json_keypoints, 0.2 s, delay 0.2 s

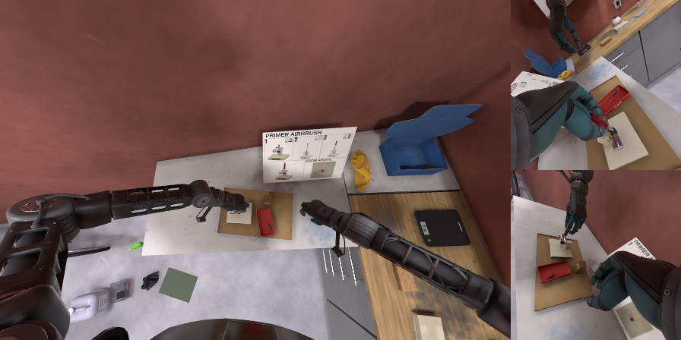R 334 -191 229, 0 1 -100, 64 77 1, 22, tips 15 29 125, 24 65 126, 6 65 125, -10 41 66. L 344 100 158, -1 -1 -100, -9 100 -1, 22, tips 15 -29 125, 24 -65 126, 6 -65 125, -10 -40 66. Base. Head 6 69. Camera 216 6 970, 36 4 -93, 11 -99 0
{"right": {"points": [333.8, -191.8, 348.7, 320.5, -206.7, 228.6, 347.4, -174.7, 228.9], "thumb": [15.0, 28.5, 124.6], "index": [23.8, 65.3, 125.7], "middle": [6.0, 65.4, 125.3], "ring": [-10.4, 40.6, 65.6]}, "left": {"points": [345.0, 100.8, 278.1, 341.9, 120.3, 158.0, 345.8, 78.8, 158.3], "thumb": [15.0, -28.6, 124.7], "index": [23.5, -65.2, 125.8], "middle": [5.8, -65.4, 124.8], "ring": [-9.8, -40.4, 65.7]}, "base": [0.0, 0.0, 0.000], "head": [0.106, 1.199]}

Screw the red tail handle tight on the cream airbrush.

{"right": {"points": [333.5, -192.0, 348.8, 320.2, -207.1, 228.7, 347.2, -175.0, 228.9], "index": [23.8, 65.2, 125.7], "middle": [6.1, 66.0, 125.4], "ring": [-10.4, 40.6, 65.7]}, "left": {"points": [342.5, 98.8, 279.1, 329.6, 113.7, 158.9, 354.2, 80.1, 159.3], "thumb": [15.2, -28.7, 124.7], "index": [23.5, -65.1, 125.8], "middle": [5.8, -66.0, 124.9], "ring": [-9.8, -40.4, 65.8]}, "base": [0.0, 0.2, 0.000]}
